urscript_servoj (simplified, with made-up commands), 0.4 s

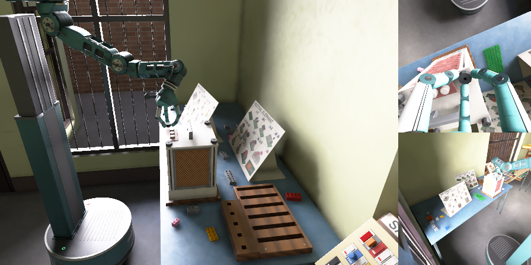R joints 14 56 39 -37 -112 -70, 580 -191 1058, 0 0 -100, 69 73 0, 27, tips 0 -22 152, 20 11 153, -18 10 151. Torso joints 828. Base. Camera 741 -1306 1565, -2 90 -44, 100 2 -1
servoj([0.2490, 0.9811, 0.6737, -0.6510, -1.9591, -1.2205])
rq_move(208)
set_thumb([0.000, -0.022, 0.152])
set_index([0.020, 0.011, 0.153])
set_middle([-0.018, 0.010, 0.151])
set_torso([0.828])
set_base([0.000, 0.000, 0.0000])

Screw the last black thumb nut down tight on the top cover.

servoj([0.2385, 0.7396, 1.1714, -0.6706, -1.6798, -1.9799])
rq_move(204)
set_thumb([0.000, -0.024, 0.151])
set_index([0.020, 0.012, 0.152])
set_middle([-0.020, 0.011, 0.151])
set_base([0.000, 0.000, -0.0001])
